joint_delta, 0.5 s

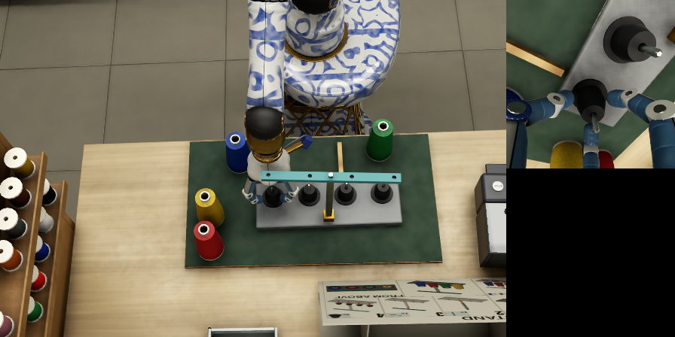R joints 35 20 23 115 -9 39 -8, 478 -111 961, 13 0 -99, 99 0 13, 42, tips 0 -29 146, 25 15 147, -25 15 147. Torso joints 542. Base. Camera 1106 -53 2401, -43 -6 -90, 1 100 -7

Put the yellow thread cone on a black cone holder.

R587463503411563604370515t500493500i507504500m493504500 B500500500
